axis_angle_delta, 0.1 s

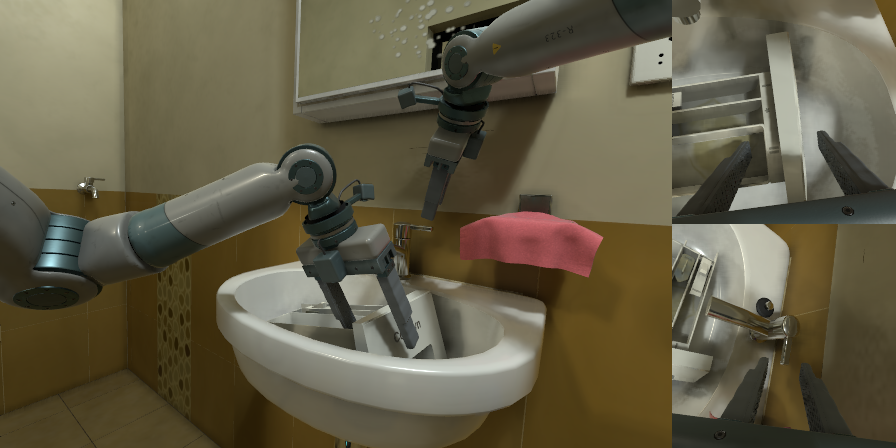R 828 125 292, 53 35 -77, 82 2 57, 42. L 640 127 100, 41 -24 -88, -6 -97 23, 88. Camera 235 -76 299, 81 58 -9, 59 -81 4

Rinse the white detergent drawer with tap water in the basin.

left position: 0.5 -0.3 -1.0; rotation: -0.16 -0.97 0.18 0.2
